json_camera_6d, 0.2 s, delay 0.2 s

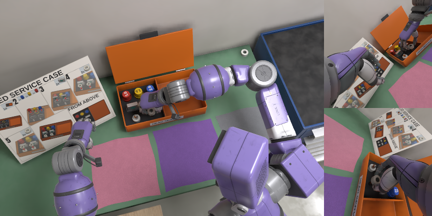R -43 11 1343, 4 32 95, -99 -8 6, 24, tips 15 26 124, 24 65 125, 6 65 125, -10 43 56. L -245 99 1167, 3 25 97, -1 97 -25, 37, tips 15 -20 124, 21 -73 126, 4 -73 125, -12 -73 121. Base. Camera 1300, -3 -41 -91
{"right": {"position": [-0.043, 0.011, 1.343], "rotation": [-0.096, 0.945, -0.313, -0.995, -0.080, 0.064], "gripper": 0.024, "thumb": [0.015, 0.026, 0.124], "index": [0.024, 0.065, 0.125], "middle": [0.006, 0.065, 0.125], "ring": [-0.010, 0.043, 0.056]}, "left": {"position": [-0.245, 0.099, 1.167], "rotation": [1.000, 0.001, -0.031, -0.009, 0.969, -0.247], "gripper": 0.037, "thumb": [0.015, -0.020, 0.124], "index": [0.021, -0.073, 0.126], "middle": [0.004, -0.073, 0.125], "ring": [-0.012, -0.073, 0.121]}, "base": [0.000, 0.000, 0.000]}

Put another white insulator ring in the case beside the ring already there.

{"right": {"position": [-0.043, 0.014, 1.351], "rotation": [-0.096, 0.945, -0.313, -0.995, -0.080, 0.064], "gripper": 0.010, "thumb": [0.015, 0.039, 0.120], "index": [0.023, 0.061, 0.124], "middle": [0.006, 0.058, 0.122], "ring": [-0.010, 0.042, 0.056]}, "left": {"position": [-0.245, 0.100, 1.167], "rotation": [1.000, 0.001, -0.031, -0.009, 0.969, -0.247], "gripper": 0.037, "thumb": [0.015, -0.020, 0.124], "index": [0.021, -0.073, 0.126], "middle": [0.004, -0.073, 0.125], "ring": [-0.012, -0.073, 0.121]}, "base": [0.000, 0.000, 0.000]}
